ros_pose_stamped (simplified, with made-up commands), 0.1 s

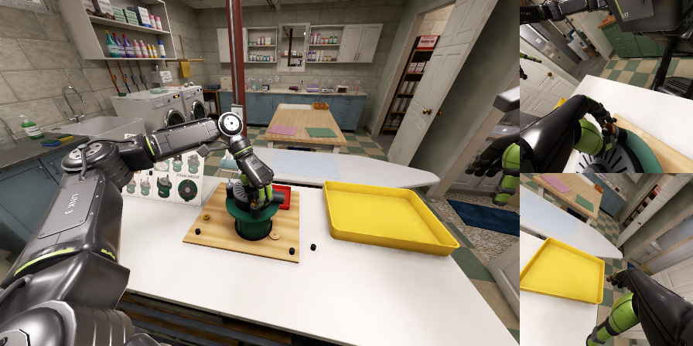R 577 -238 1209, -1 0 -100, 100 -4 -1, 96, tips 15 -12 123, 21 106 124, 4 106 125, -13 107 122, -28 104 102. L 433 232 1076, 0 0 -100, 22 97 0, 16, tips 18 -31 124, 24 -62 125, 6 -62 123, -10 -43 56, -22 -41 51. Base. Camera 102 43 1424, 74 39 -55, 47 -88 0
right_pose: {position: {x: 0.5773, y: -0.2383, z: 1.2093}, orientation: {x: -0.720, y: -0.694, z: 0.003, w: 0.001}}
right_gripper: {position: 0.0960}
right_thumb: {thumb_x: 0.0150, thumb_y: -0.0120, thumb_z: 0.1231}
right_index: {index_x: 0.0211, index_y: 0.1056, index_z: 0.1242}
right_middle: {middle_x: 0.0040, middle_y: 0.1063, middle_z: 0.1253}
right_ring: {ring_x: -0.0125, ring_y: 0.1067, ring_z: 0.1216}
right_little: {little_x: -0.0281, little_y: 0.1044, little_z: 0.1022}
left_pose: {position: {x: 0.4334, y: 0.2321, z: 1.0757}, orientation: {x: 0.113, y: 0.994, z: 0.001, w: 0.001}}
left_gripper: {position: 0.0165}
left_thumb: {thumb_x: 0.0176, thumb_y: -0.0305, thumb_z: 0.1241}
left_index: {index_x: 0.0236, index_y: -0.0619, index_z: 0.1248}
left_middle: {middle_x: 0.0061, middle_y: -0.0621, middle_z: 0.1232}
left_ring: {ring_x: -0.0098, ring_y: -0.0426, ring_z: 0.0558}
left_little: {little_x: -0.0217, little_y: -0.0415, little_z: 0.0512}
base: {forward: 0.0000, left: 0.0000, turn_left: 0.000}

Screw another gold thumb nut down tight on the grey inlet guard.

right_pose: {position: {x: 0.5775, y: -0.2383, z: 1.2091}, orientation: {x: -0.720, y: -0.694, z: 0.003, w: 0.002}}
left_pose: {position: {x: 0.4333, y: 0.2310, z: 1.0746}, orientation: {x: 0.113, y: 0.994, z: 0.001, w: -0.003}}
left_gripper: {position: 0.0014}
left_thumb: {thumb_x: 0.0116, thumb_y: -0.0435, thumb_z: 0.1201}
left_index: {index_x: 0.0236, index_y: -0.0579, index_z: 0.1238}
left_middle: {middle_x: 0.0061, middle_y: -0.0581, middle_z: 0.1222}
left_ring: {ring_x: -0.0099, ring_y: -0.0427, ring_z: 0.0554}
left_little: {little_x: -0.0214, little_y: -0.0415, little_z: 0.0513}
base: {forward: 0.0000, left: 0.0000, turn_left: -0.001}
